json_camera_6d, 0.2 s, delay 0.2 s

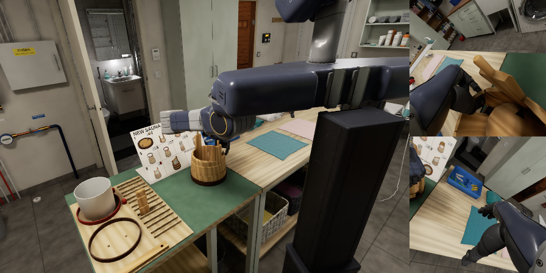R 397 -123 1137, 4 89 45, -49 -37 79, 96, tips 15 -12 123, 21 106 124, 4 106 125, -13 107 122, -28 104 102. L 103 89 1212, 10 89 45, -99 10 2, 2, tips 15 -33 124, 16 -56 126, 6 -45 63, -10 -43 56, -22 -42 51. Base. Camera 1645, -4 -89 -45
{"right": {"position": [0.397, -0.123, 1.137], "rotation": [-0.871, 0.252, -0.423, -0.490, -0.373, 0.788], "gripper": 0.096, "thumb": [0.015, -0.012, 0.123], "index": [0.021, 0.106, 0.124], "middle": [0.004, 0.106, 0.125], "ring": [-0.013, 0.107, 0.122], "little": [-0.028, 0.104, 0.102]}, "left": {"position": [0.103, 0.089, 1.212], "rotation": [0.029, 0.445, -0.895, -0.994, 0.103, 0.019], "gripper": 0.002, "thumb": [0.015, -0.033, 0.124], "index": [0.016, -0.056, 0.126], "middle": [0.006, -0.045, 0.063], "ring": [-0.010, -0.043, 0.056], "little": [-0.022, -0.042, 0.051]}, "base": [0.000, 0.000, 0.000]}

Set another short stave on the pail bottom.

{"right": {"position": [0.397, -0.123, 1.136], "rotation": [-0.870, 0.253, -0.422, -0.490, -0.372, 0.788], "gripper": 0.096, "thumb": [0.015, -0.012, 0.123], "index": [0.021, 0.106, 0.124], "middle": [0.004, 0.106, 0.125], "ring": [-0.013, 0.107, 0.122], "little": [-0.028, 0.104, 0.102]}, "left": {"position": [0.103, 0.089, 1.212], "rotation": [0.026, 0.444, -0.896, -0.995, 0.100, 0.020], "gripper": 0.011, "thumb": [0.015, -0.026, 0.124], "index": [0.015, -0.065, 0.126], "middle": [0.006, -0.045, 0.064], "ring": [-0.010, -0.042, 0.058], "little": [-0.021, -0.041, 0.051]}, "base": [0.000, 0.000, 0.000]}
